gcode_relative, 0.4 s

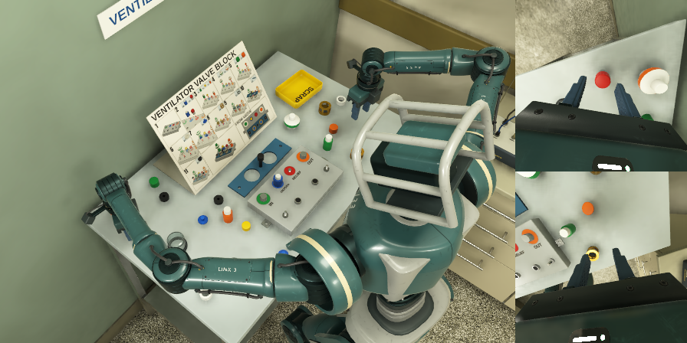R 440 -303 151, 1 -1 -100, 9 -100 1, 41. L 555 475 61, -1 1 -100, 96 -27 -1, 52. Base. Camera -213 564 1299, 47 -33 -82, -59 -81 -1

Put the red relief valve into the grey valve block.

T2 G91 G1 X0.8 Y-0.5 Z-24.4 A-0.1 B-0.2 C0.2 S52.5
